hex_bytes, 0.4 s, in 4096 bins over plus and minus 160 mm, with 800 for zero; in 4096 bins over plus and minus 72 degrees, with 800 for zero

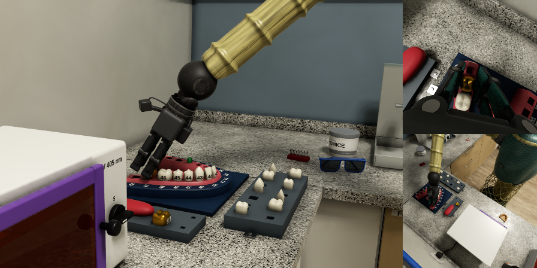R -122 304 985, -50 86 9, 17 0 98, 29. Base. Camera 380, 1 23 97, 100 -2 0

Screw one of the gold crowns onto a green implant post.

7E27F7832800800800FF9800800800
